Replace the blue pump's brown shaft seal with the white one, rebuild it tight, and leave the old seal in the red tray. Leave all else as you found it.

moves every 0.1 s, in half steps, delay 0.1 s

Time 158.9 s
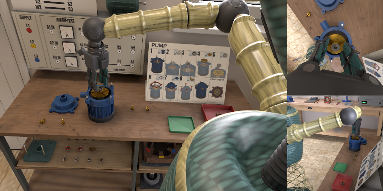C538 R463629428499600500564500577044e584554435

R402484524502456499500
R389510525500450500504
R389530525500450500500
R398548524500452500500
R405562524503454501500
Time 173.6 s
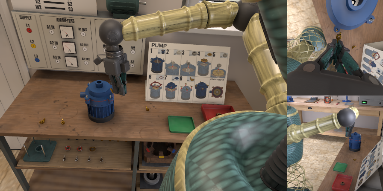C538 R488628414513599494545500590002e599552436

hold
R489504498
R482508495
R484510494
R491510497
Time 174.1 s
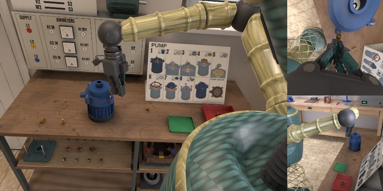C538 R487628414512599494544500590002e597552436

R497510499
R500510500
R500510500
R500508500
R500506500
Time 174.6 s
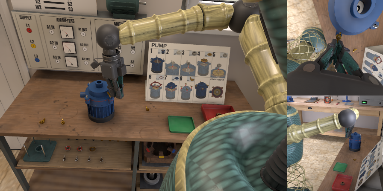C538 R485631414512599494544500590002e596553436

hold
hold
hold
R500504500
R500508500500500500520
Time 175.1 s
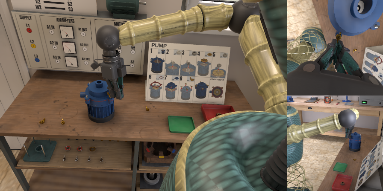C538 R485632414512599494544500590002e596554436

R500506500
hold
R499500498
hold
R497494492
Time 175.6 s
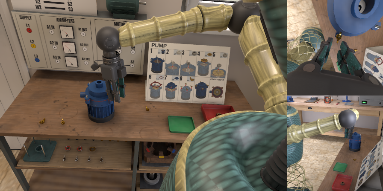C538 R485633414512599494544500590026e596554436

R493490483
R480492468
R475498464
R502500492
R533500526
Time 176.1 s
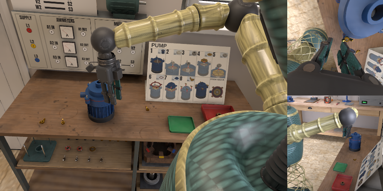C538 R482632408512599494544500590026e591553435

R533500541500500500500e537512508
R509500535
R472500526
R455500519
R488500503
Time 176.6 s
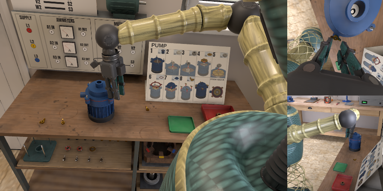C538 R483632416513599494544500590026e595554437

R525500487
R525500473
R498500465
R474500459
R472500463
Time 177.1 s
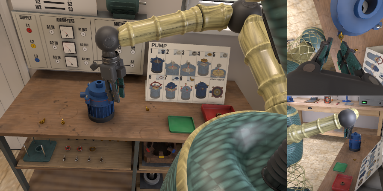C538 R484632411512599494545500590026e595553436

R503498493
R533498526
R533500541
R509500535e515516507
R472500526e481514504
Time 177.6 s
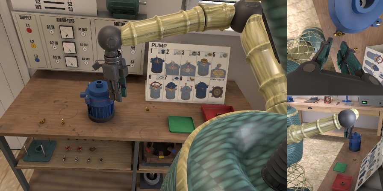C538 R487632414512599494544500590026e597553436

R455500519
R488500503
R525500487
R525500473
R498500465
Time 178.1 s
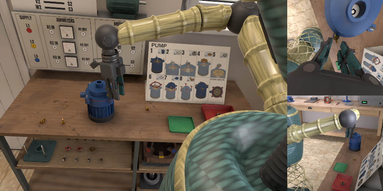C538 R486632415513599494544500590026e595554436

R474502459
R472500463
R502498492
R533498526
R533500541
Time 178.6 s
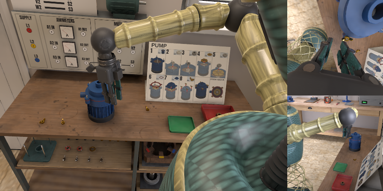C538 R484632409513599494544499590026e592553435

R509500535
R474500525
R456500518
R483500504
R518500490e517504503
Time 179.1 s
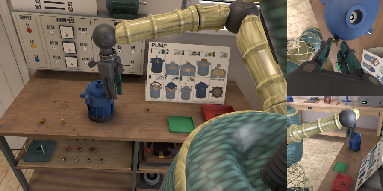C538 R482632417513599494544500590026e593554436

R525498487
hold
hold
hold
R499500484
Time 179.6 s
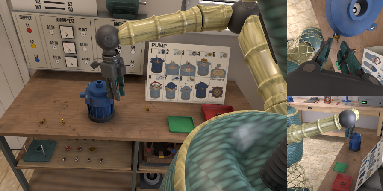C538 R485632415513599494544500590026e596554437

R494500470
R480500460
R476500461
R502500492
R531500527
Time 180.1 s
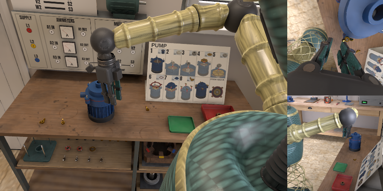C538 R482632407513599494544499590026e591553436

R534500542
R509500535
R471500525
R454500517
R488500503
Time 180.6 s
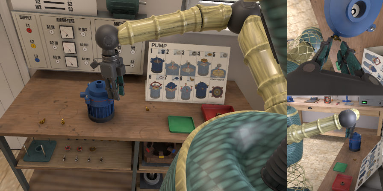C538 R483632416513599494544500590026e595554436

R525500487
R525498473
R499498467e494500499
R476500461e472502498
R474500462
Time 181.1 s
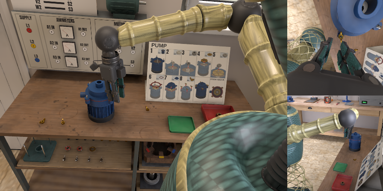C538 R484632411512599494545500590026e595554436

R502500492
R531500527
R533500541
R511500534
R474500525
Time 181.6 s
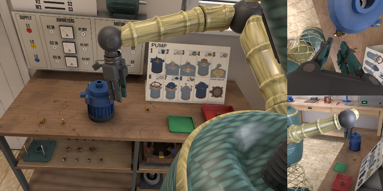C538 R487633414512599494544500590026e597554436

R455500519
R486500505
R524500489
R523498474
R498498465
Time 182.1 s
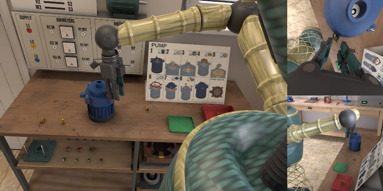C538 R486633415513599494544500590026e595554436

R474502459
R474502462
R502500492e502506503
R531498527e537512508
R533500541
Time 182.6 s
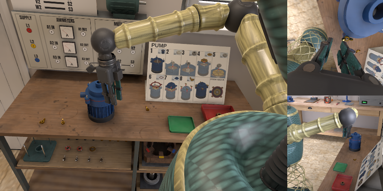C538 R484633409513599494544499590026e592553436

R511502534
R474500525
R455500519
R485500503
R523500487
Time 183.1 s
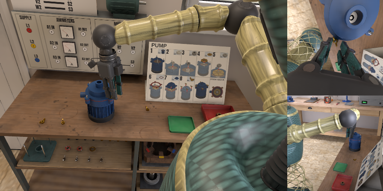C538 R481633417513599494544500590026e593555436

R528502481
R510506486500500500474
R497506492
hold
hold
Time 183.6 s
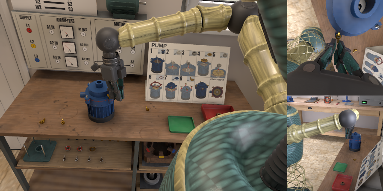C538 R486634414513599494544500590003e595554436

R498498497500504500500
R494498492500526500500
R492498488501550502500
R488498486501564502500
R487498487500568500500e501486494
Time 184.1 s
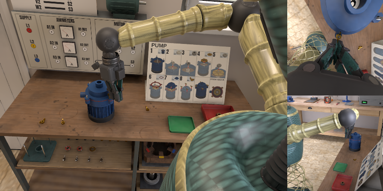C538 R485634412511599491565499576002e595553436

R485498489500566500500e501486494
R484498491499560503500e501486494
R487498495501548502500e501486494
R489498495500534500500
R492498498500518500500
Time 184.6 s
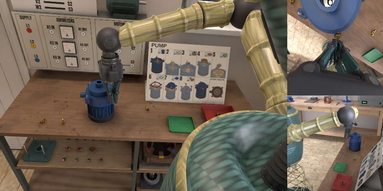C538 R482634410505599487595499532003e595549434

R494498499499506503500
hold
hold
R494498499501500502520
hold
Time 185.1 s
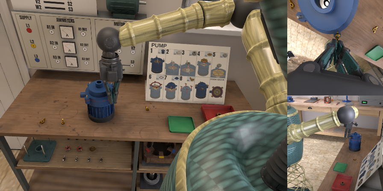C538 R481634410504599486596499527003e595548434

hold
hold
hold
hold
R500494500
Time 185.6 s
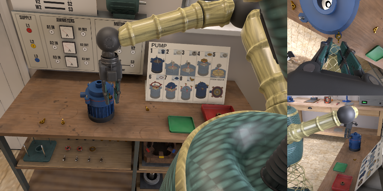C538 R481634410504599487596500527026e595548434

R500482500
R487466499500488500500
R465448502500466500500
R437450504500442500500
R414468506500422500500
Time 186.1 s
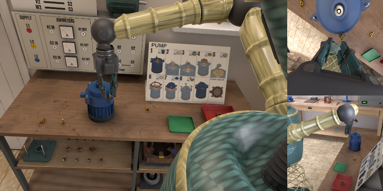C538 R476625410506599488590500543026e592546433

R402490506502408499500
R399504509502404499500
R396514508500404500500
R399524509500404500500
R399532509501404502500
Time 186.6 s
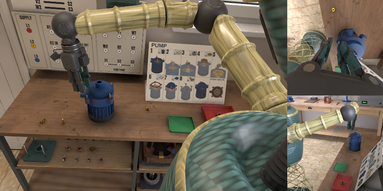C538 R449624412514599495526501597026e563554429

R398540507502404503500
R399550509503406501500
R402558509503408501500
R408570507501414502500
R419580505502422503500
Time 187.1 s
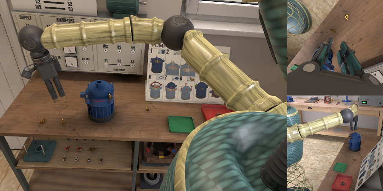C538 R422636415513599507442501581026e537567421

R433588505502434503500
R450594505501450502500
R469586504501468502500
R484566501502486503500
R496538501502494503500
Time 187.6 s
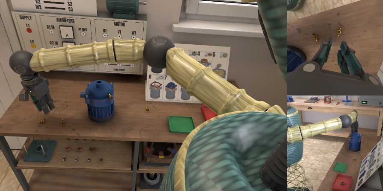C538 R408659416508599512411501546026e523583414

R500516500501498502500
R500504500
hold
hold
R501510497500498500500
R501522497500496500500
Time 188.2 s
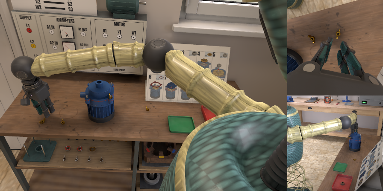C538 R407662416507599513411500545026e523586414

R499530498
R500528500
R500516500
hold
hold
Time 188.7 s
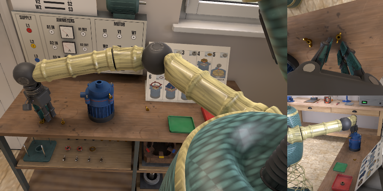C538 R407669416506599513410500543026e522589414

R502500499500500500474
hold
R500500500
hold
hold
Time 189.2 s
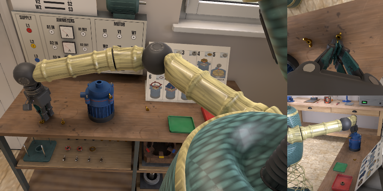C538 R407669416506599513410500543002e522589414

hold
R500496500
R500478500
R500462500
R502470499
hold
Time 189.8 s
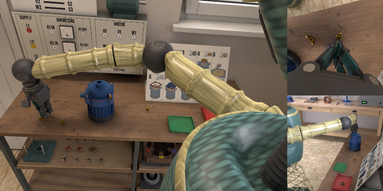C538 R408663416506599513410500543002e523587414

hold
hold
R501476502500498500500
R505450504500494500500
R515426511500480500500
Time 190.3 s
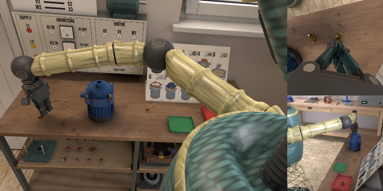C538 R408660416506599513409500542002e523585415

R528412520500464500500
R543408534498448501500
R554412540498432501500
R563422546499420498500
R568430550499414498500e591480547
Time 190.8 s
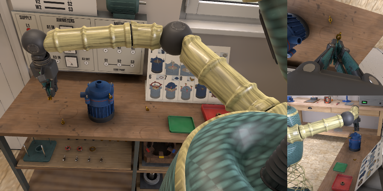C538 R418637424499599514400499497002e537573422

R571444553499408498500e593496548
R572456555499408498500
R571472553500412500500
R563488546500418500500
R544510533499440498500
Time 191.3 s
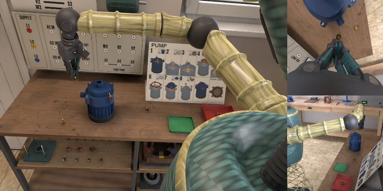C538 R437624438488599509436500423002e562570434

R525524519499466498500
R510518508502486499500
R503504501502496499500
hold
hold
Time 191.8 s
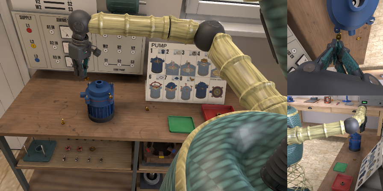C538 R442627441488599506456500410002e570574438

hold
R500500500
R506502501
R514504503
R518508505
R512510504
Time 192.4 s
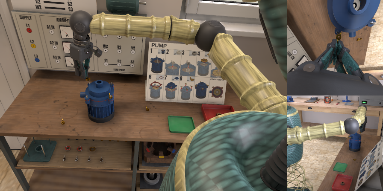C538 R444628442488599506456500410002e572574438

R504510502
R500510500
R499510498
R502510499
R500508500
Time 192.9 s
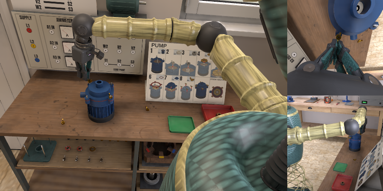C538 R445631442488599506456500410002e573576439

hold
hold
hold
R500504500
R500508500500500500520
R500508500
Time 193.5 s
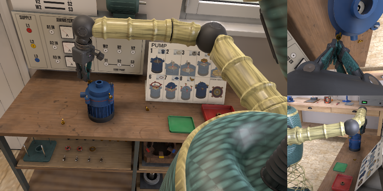C538 R445632442488599506455500410002e573576439

hold
hold
R500498500
R502494506
R507490514
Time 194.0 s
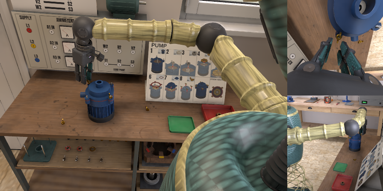C538 R445633442488599506455500410026e573577439

R519492528
R524498535
R498500508
R470500474
R466500458
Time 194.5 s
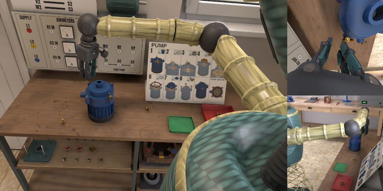C538 R448632448487599506455500410026e576577439

R490498464e492504498
R526498475
R545500481
R513500494
R475500510
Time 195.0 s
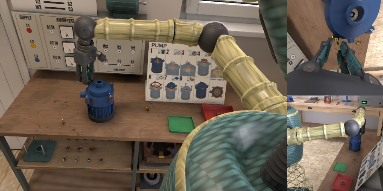C538 R449632439487599507455500411026e577576440

R473502524
R499502534
R526498541
R528498537
R497498507
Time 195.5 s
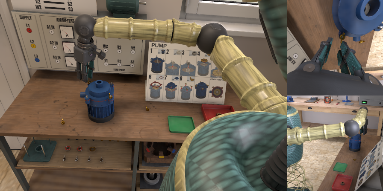C538 R447632446487599506455500411027e575577439

R466500472
R466500458
R491498465
R528498474
R544500479
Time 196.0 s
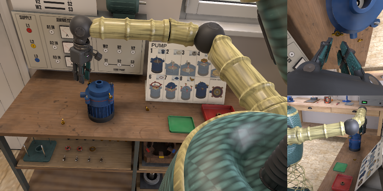C538 R444632441488599506455500410026e572576438

R513500494
R476500511
R475502524
R501502533
R524498539
